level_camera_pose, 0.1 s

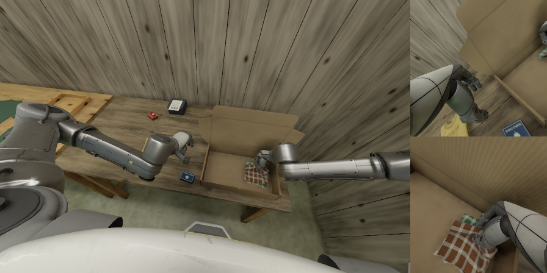R 285 690 329, -17 94 -29, 16 31 94, 2, tips 17 40 134, 25 59 135, 6 58 135, -12 56 132. L -85 547 345, 3 100 8, -34 9 -94, 57, tips 13 -15 134, 25 -87 136, 7 -87 135, -12 -88 131. Base. Head 9 52. Camera 730, 0 79 62, 100 0 0
R571672332483594471516531594002t500500500i500500500m500500500r500500500 L479637336503600508466509406057t500500500i500500500m500500500r500500500 B500500500 E500500

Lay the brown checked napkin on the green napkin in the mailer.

R571672333484595474516528594000t501507497i498497498m500500499r500503499 Lr500499500
